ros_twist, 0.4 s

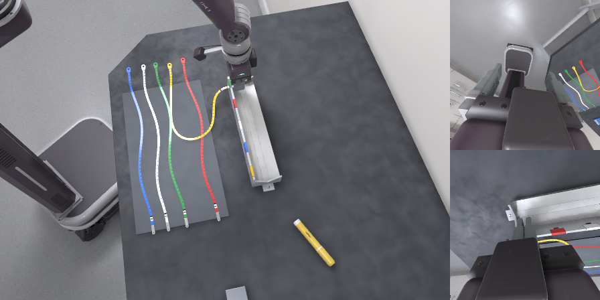R 412 -525 41, 4 -3 -100, -59 -81 0, 6. L 413 -38 242, 0 0 -100, 0 -100 0, 94. Camera -40 -908 874, 31 30 -90, 67 -74 -2

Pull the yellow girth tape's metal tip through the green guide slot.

right_twist: {linear: {x: 0.053, y: -0.038, z: 0.018}, angular: {x: -0.02, y: -0.03, z: 0.00}}
right_gripper: {position: 0.006}
left_twist: {linear: {x: 0.000, y: 0.000, z: 0.000}, angular: {x: 0.00, y: 0.00, z: 0.00}}
left_gripper: {position: 0.094}
